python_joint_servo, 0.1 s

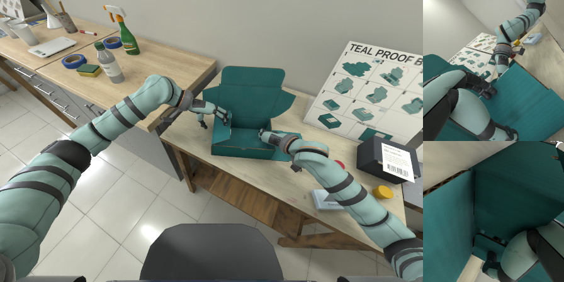R joints 13 45 -20 122 38 -46 -38, 507 -215 27, 83 -21 -52, 25 97 0, 0, tips 11 29 90, 17 40 90, 5 39 54. L joints 59 36 -42 91 120 -69 -28, 486 -10 95, -2 -37 -93, 4 93 -37, 60, tips 13 -3 105, 18 -74 106, 3 -76 105. Torso joints 230. Base. Head 0 48. Camera 141 2 503, 56 0 -83, 0 -100 0
right.servo_j([0.222, 0.777, -0.348, 2.126, 0.659, -0.810, -0.662])
right.gripper.move(0.000)
right.move_thumb(0.011, 0.029, 0.090)
right.move_index(0.017, 0.040, 0.090)
right.move_middle(0.005, 0.039, 0.054)
left.servo_j([1.024, 0.624, -0.739, 1.586, 2.087, -1.209, -0.487])
left.gripper.move(0.060)
left.move_thumb(0.013, -0.003, 0.105)
left.move_index(0.018, -0.074, 0.106)
left.move_middle(0.003, -0.076, 0.105)
torso.move(0.230)
base.move(0.000, 0.000, 0.000)
head.move(0.001, 0.836)

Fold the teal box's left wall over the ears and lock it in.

right.servo_j([0.201, 0.761, -0.351, 2.104, 0.613, -0.753, -0.696])
right.move_thumb(0.017, 0.046, 0.081)
right.move_index(0.019, 0.028, 0.081)
left.servo_j([1.019, 0.597, -0.751, 1.568, 2.058, -1.194, -0.498])
left.gripper.move(0.061)
left.move_index(0.018, -0.078, 0.105)
head.move(0.002, 0.836)
